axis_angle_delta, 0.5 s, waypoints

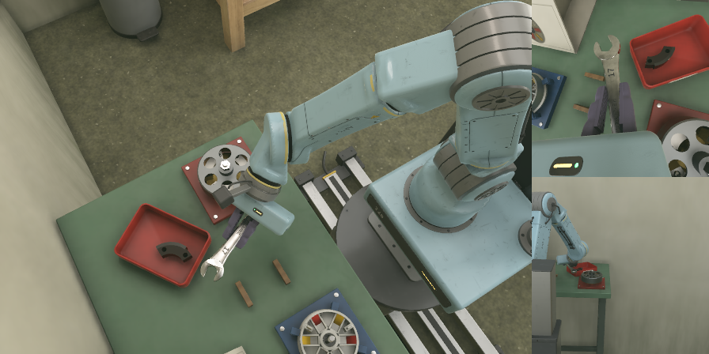R 521 -109 914, 73 31 -61, 41 -91 3, 18. Camera 590 115 1692, -20 -34 -92, -86 51 1

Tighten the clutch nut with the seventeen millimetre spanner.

position: -1.6 -11.4 1.9; rotation: 0.01 0.03 1.00 35.4; gripper: 0.0
